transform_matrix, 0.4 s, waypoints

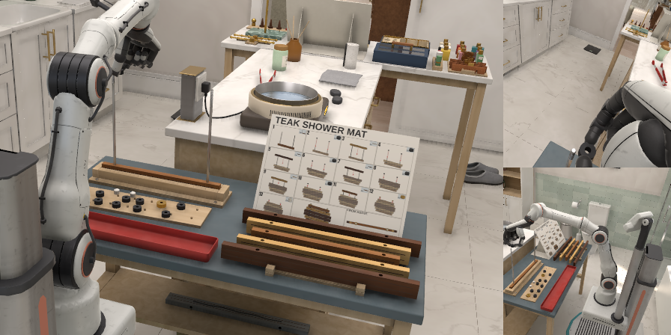R 699 195 340, -4 33 -94, 99 11 -1, 8, tips 25 45 155, 25 85 157, 9 63 94, -14 59 84, -31 57 76. Base. Camera -881 -625 856, 88 23 -41, 28 -96 7
matrix: -0.100 0.994 -0.042 0.699 0.937 0.108 0.333 0.195 0.336 -0.006 -0.942 0.340; gripper: 0.008; thumb: 0.025 0.045 0.155; index: 0.025 0.085 0.157; middle: 0.009 0.063 0.094; ring: -0.014 0.059 0.084; little: -0.031 0.057 0.076
base: 0.000 0.000 0.000

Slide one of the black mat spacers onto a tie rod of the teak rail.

matrix: -0.100 0.994 -0.042 0.697 0.937 0.108 0.332 0.205 0.335 -0.006 -0.942 0.341; gripper: 0.004; thumb: 0.025 0.048 0.154; index: 0.026 0.082 0.155; little: -0.030 0.058 0.076
